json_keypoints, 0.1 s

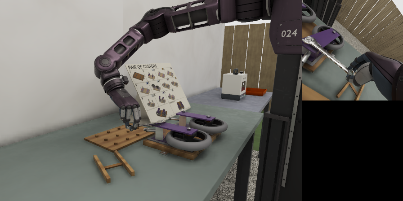R 392 -341 97, -1 3 -100, -15 99 3, 12, tips 13 27 104, 20 51 105, 5 52 105, -8 36 47, -18 36 43. Base. Camera 738 164 307, -63 -75 -21, -76 64 1
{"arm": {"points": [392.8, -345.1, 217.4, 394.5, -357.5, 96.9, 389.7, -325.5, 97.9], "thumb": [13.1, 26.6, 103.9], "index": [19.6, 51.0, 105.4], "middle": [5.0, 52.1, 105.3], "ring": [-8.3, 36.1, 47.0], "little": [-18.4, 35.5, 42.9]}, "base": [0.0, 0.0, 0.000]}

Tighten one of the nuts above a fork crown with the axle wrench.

{"arm": {"points": [393.0, -357.3, 216.9, 393.2, -363.8, 96.6, 391.9, -343.4, 97.3], "thumb": [15.9, 42.4, 98.2], "index": [18.3, 41.5, 102.3], "middle": [4.6, 42.5, 101.3], "ring": [-8.5, 35.4, 46.6], "little": [-18.1, 35.6, 42.9]}, "base": [-0.2, 0.0, 0.000]}
